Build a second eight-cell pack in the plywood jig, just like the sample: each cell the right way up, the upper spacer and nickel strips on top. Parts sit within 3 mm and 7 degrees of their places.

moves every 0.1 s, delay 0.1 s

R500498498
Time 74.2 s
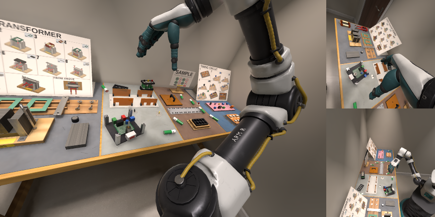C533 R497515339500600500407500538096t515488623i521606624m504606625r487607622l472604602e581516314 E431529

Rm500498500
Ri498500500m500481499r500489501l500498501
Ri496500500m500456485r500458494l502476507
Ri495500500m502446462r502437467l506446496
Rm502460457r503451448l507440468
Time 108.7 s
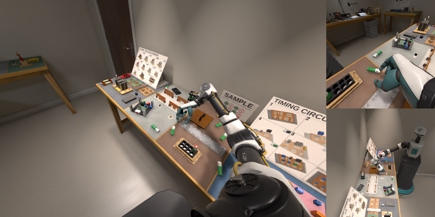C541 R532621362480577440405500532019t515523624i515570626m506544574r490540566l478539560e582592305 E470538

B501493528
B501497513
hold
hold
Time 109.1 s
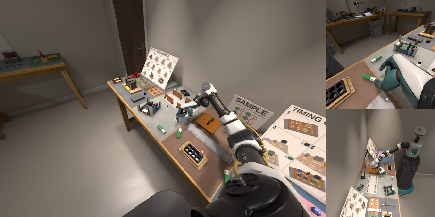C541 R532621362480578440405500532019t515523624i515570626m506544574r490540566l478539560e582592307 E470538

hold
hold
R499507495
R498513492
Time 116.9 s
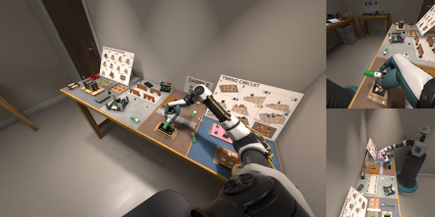C541 R510611356468577445413499549007t516531624i516559626m507545563r490543556l478542551e586592304 E470538

B476528434
B479524442
B483520452
B487514465
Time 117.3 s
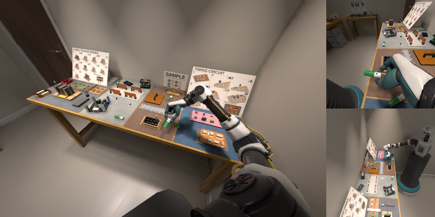C541 R510611356468577445413499549007t516531624i516559626m507545563r490543556l478542551e586592304 E470538

B492509478
B497504491
hold
hold
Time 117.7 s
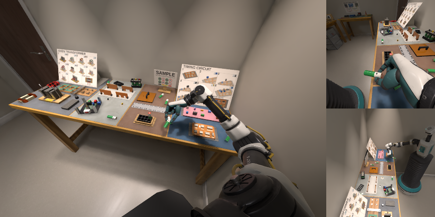C541 R510611356468577445413499549007t516531624i516559626m507545563r490543556l478542551e586592304 E470538

R494496500507497499500 B500500500
R489493500514494498500
R486492500518493498500
R485493501518493498500
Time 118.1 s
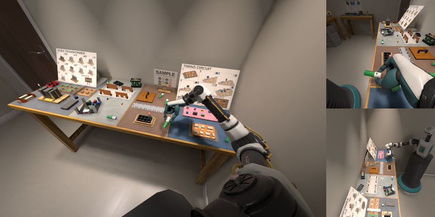C541 R508611356471582451411496546007t516531624i516559626m507545563r490543556l478542551e584593304 E470538

R486494501518493498500
R486493501518493499500
R487493501518493499500
R487494501518493498500
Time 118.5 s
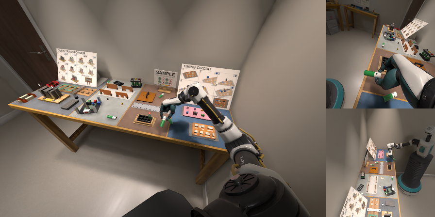C541 R503609358477593471407488535007t516531624i516559626m507545563r490543556l478542551e580597305 E470538

R487494501518493498500
R487494501518493498500
R487494500518493498500
R486495500518493498500
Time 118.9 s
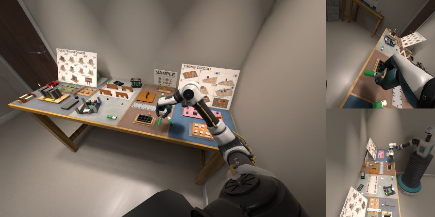C541 R498608360482598493404484521007t516531624i516559626m507545563r490543556l478542551e574602305 E470538

R487495501518493498500
R487495501517493498500
R487495501517493498500
R487495500518493498500
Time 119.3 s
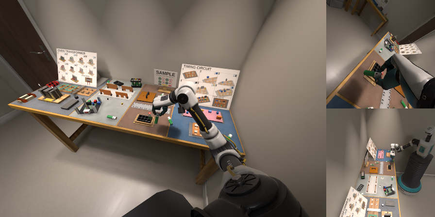C541 R493606362484597517402483507007t516531624i516559626m507545563r490543556l478542551e566608304 E470538

R487495500518493498500
R487496500518493498500
R487496501518493498500
R488497501518493498500
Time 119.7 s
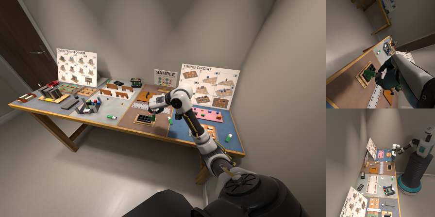C541 R488605364484591539401485493007t516531624i516559626m507545563r490543556l478542551e556615301 E470538

R488497501518493498500
R488498501518493498500
R487501502518493497500
R488504503517493498500
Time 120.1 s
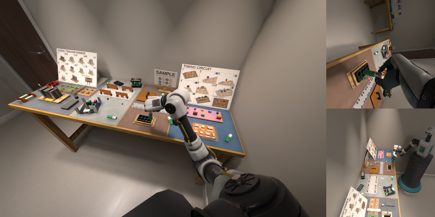C541 R484604365481579559402491480007t516531624i516559626m507545563r490543556l478542551e547620296 E470538

R490512504514494498500
R494521505511496499500
R497524504507498499500
R499520502503499500500
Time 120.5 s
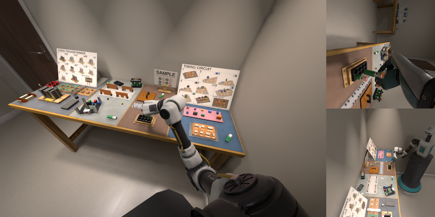C541 R480609368478566572404499471007t516531624i516559626m507545563r490543556l478542551e541625289 E470538

R500511501
R500503500
hold
hold
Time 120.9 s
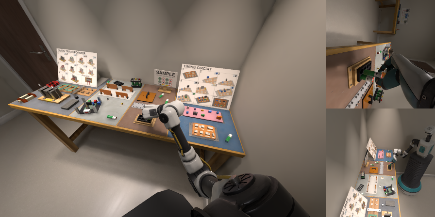C541 R479615369477564573405500470007t516531624i516559626m507545563r490543556l478542551e542626286 E470538

R499500501498500498500
R499501503497500497500
R499502503
R499502500499500499500
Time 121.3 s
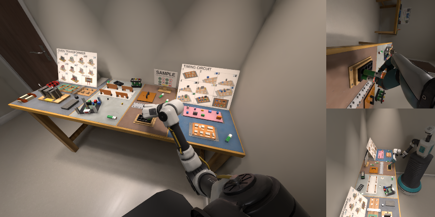C541 R479616370479566572405501470007t516531624i516559626m507545563r490543556l478542551e541626287 E470538

R500503499
R500502498
R500502499
R499502499
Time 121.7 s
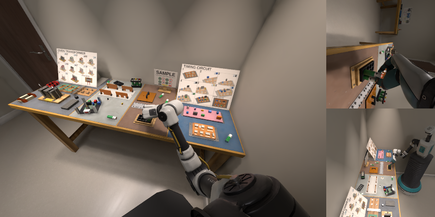C541 R479617371479567571405502470007t516531624i516559626m507545563r490543556l478542551e541626287 E470538

R499503499
R499503498
R500501498
hold
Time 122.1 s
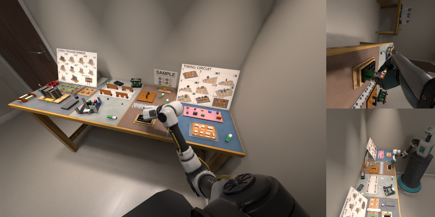C541 R479619370479567571405502470007t516531624i516559626m507545563r490543556l478542551e541626286 E470538

hold
hold
R499501499
R499504499
R500506499
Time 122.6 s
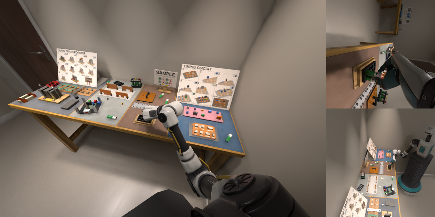C541 R479620371479567571405502470007t516531624i516559626m507545563r490543556l478542551e541627286 E470538

R500506499t501505499i501493498
Rt500502500i500498500
Rt500499500i500501500
Rt500497500i500503500
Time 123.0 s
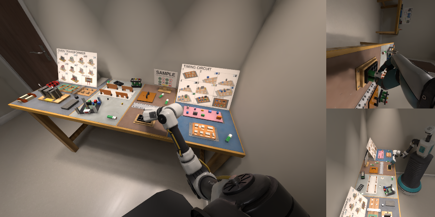C541 R479622371479567571405502470007t516530624i516560626m507545563r490543556l478542551e541627285 E470538

Rt500495500i499505500
Rt500494500i500508499m500498503r500498503l500499502
Rt500498500i500506499m500499504r500499503l501498505
Rm500499507r500498507l500499504
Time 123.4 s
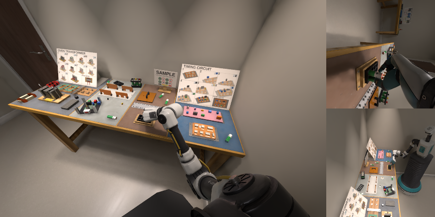C541 R479623371479567571405502470014t516525624i515565626m507544564r490542557l478541552e541627285 E470538

Rt499502500m500500506
Rm500500506r500500503l500500502
Ri500499500m500499503r500500502
Rm499500502r500500502l501500502
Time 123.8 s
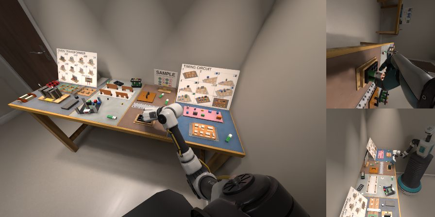C541 R479622371479567571405502470015t515526624i515569625m507543572r490541563l478540557e541627285 E470538

Rm499500501
Rm500501501r500500501l500500502
R500492498500501500500r500500501
R501481499498503500500
R504477499495507501500l501499501
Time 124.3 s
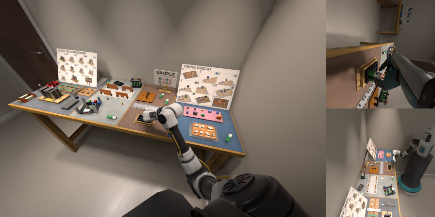C541 R479622371479567571404502471015t515526624i515568625m506543574r490541566l478540559e541627285 E470538

R507482500491511502500
R510490500489514502500t500497500i499502500
R510494500488515502500
R510496499489516503500
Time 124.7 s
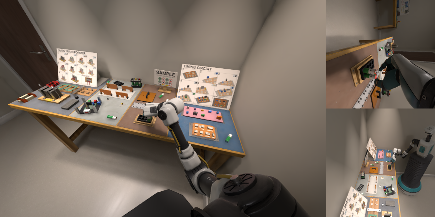C541 R483615371487574566401497484015t515526624i515568625m507544574r490540566l479539560e540625289 E470538

R510497499489517503500i500501500
R510499499489517503500
R510499500490516503500
R510499500491516503500
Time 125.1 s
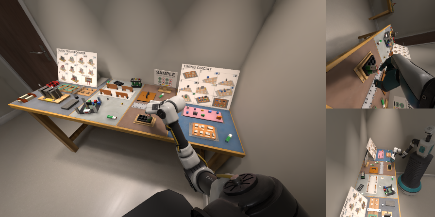C541 R487615371498584554401492508019t515523624i515570625m507544574r490540566l479539560e539625290 E470538

R510499500491517504500
R509499499491517504500
R510499499491517504500
R510499500492518504500
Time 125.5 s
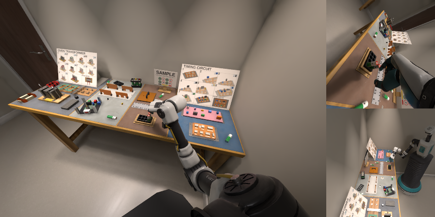C541 R492616370504590542406489533019t515523624i515570625m507544574r490540566l479539560e539625290 E470538

R510500500493518504500
R509500499493517505500
R510499499493517505500
R510499500493518505500
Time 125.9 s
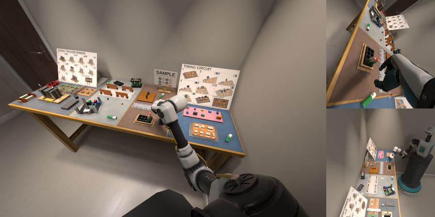C541 R496617370507595530418488556019t515523624i515570625m507544574r490540566l479539560e539625290 E470538

R510499500494518505500
R509499499495518505500
R510499499495518505500
R510499499495518506500
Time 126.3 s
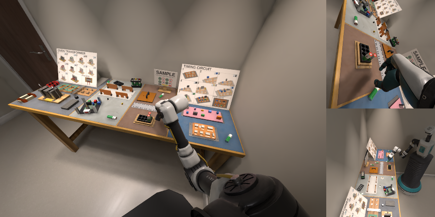C541 R500617370506598520436489576019t515523624i515570625m507544574r490540566l479539560e539625290 E470538

R510499500496518506500
R510498500497518506500
R510498499497518506500
R508498499498515505500
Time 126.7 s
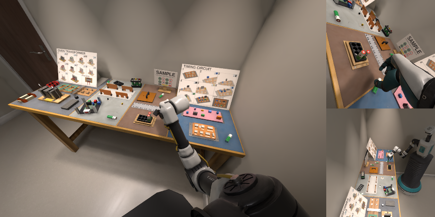C541 R504617370501599513459489590019t515523624i515570625m507544574r490540566l479539560e540625290 E470538

hold
R500498499499502500500
hold
hold
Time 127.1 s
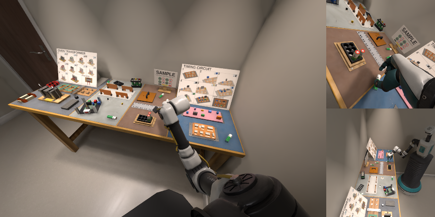C541 R507617370498599510472490595019t515523624i515570625m507544574r490540566l479539560e540625289 E470538

R503499499500507502500
R508498499499514505500
R510498499499518507500
R511497500499519507500
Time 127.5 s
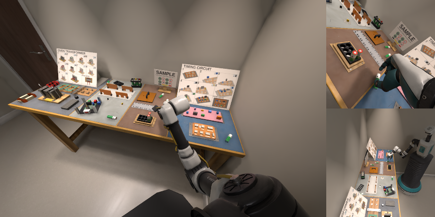C541 R508617370496599509481490598019t515523624i515570625m507544574r490540566l479539560e540625289 E470538

R510498499499519507500
R510498499500518506500
R510498499501518506500
R510497499501519507500
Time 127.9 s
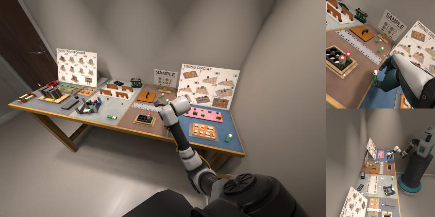C541 R512617371489599510509491599019t515523624i515570625m507544574r490540566l479539560e542625288 E470538

R510497499501519507500
R510497499502518507500
R510497499502518507500
R511496499503518507500
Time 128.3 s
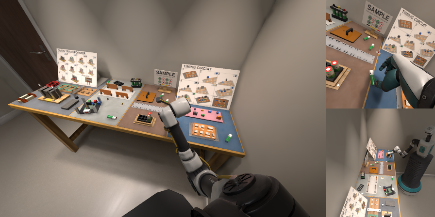C541 R516617371482597516535491593019t515523624i515570625m507544574r490540566l479539560e542626287 E470538

R511496499503518507500
R511497499504518507500
R510497499505518507500
R510498498505518507500
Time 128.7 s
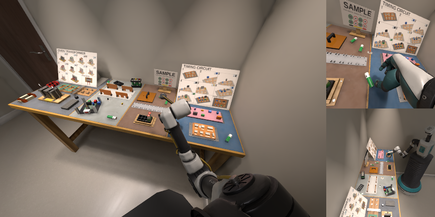C541 R521616371477594526559492580019t515523624i515570625m507544574r490540566l479539560e543627285 E470538

R510498498505518507500
R511498498505517506500
R511499498506517506500
R511500498507517507500
